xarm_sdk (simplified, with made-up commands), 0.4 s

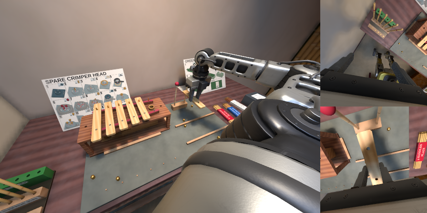R 295 -525 184, 0 -1 -100, -39 -92 1, 33. L 371 291 454, 0 0 -100, 0 -100 0, 110. Base. Head -46 40. Camera 99 -61 521, 53 -55 -64, -72 -70 0
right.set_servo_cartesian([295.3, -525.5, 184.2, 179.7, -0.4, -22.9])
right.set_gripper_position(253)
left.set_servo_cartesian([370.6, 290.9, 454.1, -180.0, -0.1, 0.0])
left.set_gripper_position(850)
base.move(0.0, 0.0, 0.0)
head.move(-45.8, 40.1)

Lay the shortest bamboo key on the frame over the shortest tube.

right.set_servo_cartesian([344.9, -438.2, 206.7, 180.0, 0.1, -22.8])
right.set_gripper_position(176)
left.set_servo_cartesian([370.9, 291.0, 453.9, -180.0, -0.1, 0.0])
base.move(-0.2, -0.1, 0.0)
head.move(-45.7, 40.1)
